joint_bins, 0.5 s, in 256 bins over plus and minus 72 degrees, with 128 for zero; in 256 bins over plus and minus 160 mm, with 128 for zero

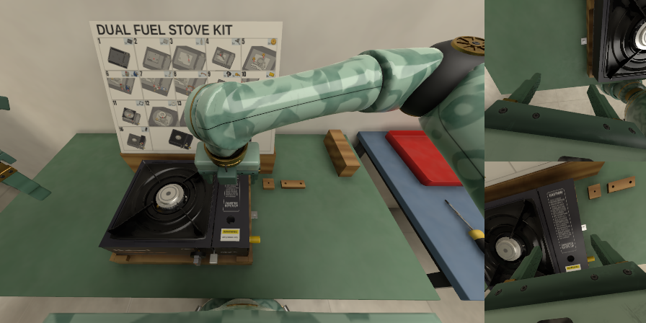R joints 107 9 -94 114 119 -106 139, 381 26 212, 21 0 -98, -1 -100 0, 90. L joints 136 94 -112 124 146 -132 60, 334 431 256, 0 0 -100, -35 -94 0, 87. Torso joints 313. Base. Head 0 50. Camera 153 0 545, 64 0 -76, 0 -100 0

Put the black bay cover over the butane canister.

132 128 131 127 134 126 127 209 128 128 128 128 128 128 128 202 128 128 128 128 128 128
